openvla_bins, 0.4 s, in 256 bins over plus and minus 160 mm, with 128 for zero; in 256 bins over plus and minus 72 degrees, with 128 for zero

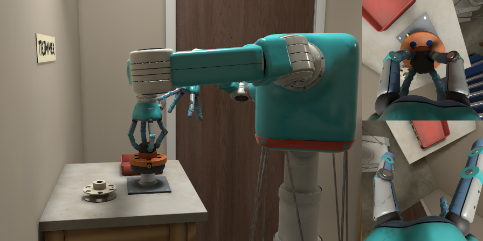R -5 -30 1515, -37 93 -7, -50 -13 86, 126, tips 0 -73 123, 96 0 108, 0 73 123, -97 0 108. L -96 72 1191, 1 99 16, 94 -6 33, 40, tips 0 26 122, 27 0 122, 0 -27 123, -27 0 122. Base. Camera 388, 0 -99 -16

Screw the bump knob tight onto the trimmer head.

128 128 128 128 128 128 255 128 128 128 128 128 128 128 128 128 128 128 128 128 128 128 128 207 141 52 128 128 128 128 128 128 128 128 128 128 128 128 128 128 128
